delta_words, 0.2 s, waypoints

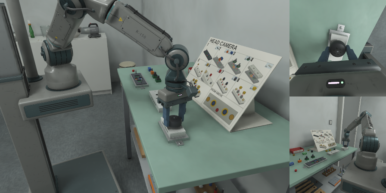R 94 386 617, -1 100 0, -87 -1 -49, 53. Base. Camera 444, -1 43 90, 100 2 0

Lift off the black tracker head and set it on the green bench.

R up 5 ccw 19 close 10 B500500500
